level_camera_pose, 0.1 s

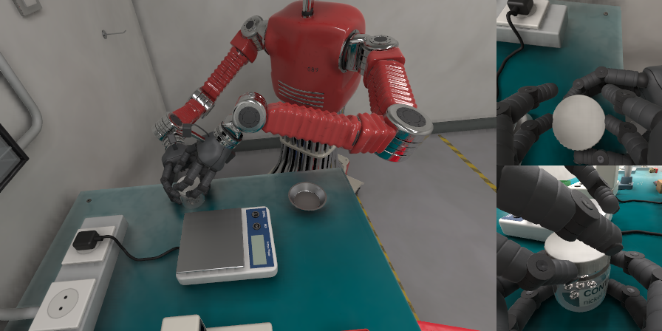R -181 497 458, 38 27 -88, -92 0 -40, 50, tips 19 -33 146, 18 33 146, -18 34 146, -18 -33 146. L -187 447 452, -73 67 -13, -18 0 98, 43, tips 18 30 146, 18 -29 146, -18 -33 147, -18 33 147. Camera 525, -5 67 74, 100 7 0
R455624365538527412408500460050t500500500i500500500m500500500r500500500 L453612363427567487482500598043t500500500i500500500m500500500r500500500

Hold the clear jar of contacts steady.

R455624365538526411408500460035t500525492i500466488m500464487r500534488 L453612363426567500500500600044t500501500m500539485r500460485
